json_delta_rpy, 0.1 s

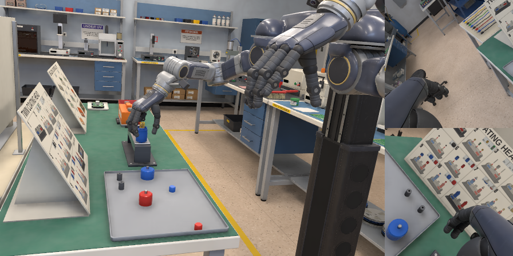R 479 -237 993, 0 0 -100, 95 30 0, 50, tips 15 14 124, 24 80 126, 6 80 125, -10 40 66, -21 39 59. L 361 380 1226, 0 0 -100, -100 0 0, 96, tips 15 12 123, 21 -106 124, 4 -106 125, -13 -107 122, -28 -104 102. Base. Camera 664 867 1314, -29 -92 -26, -96 28 8

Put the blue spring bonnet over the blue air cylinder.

{"right": {"position": {"x": 0.0, "y": 19.7, "z": -10.2}, "rotation": {"roll": 0.4, "pitch": -0.1, "yaw": 1.9}, "grip": 0.54}}
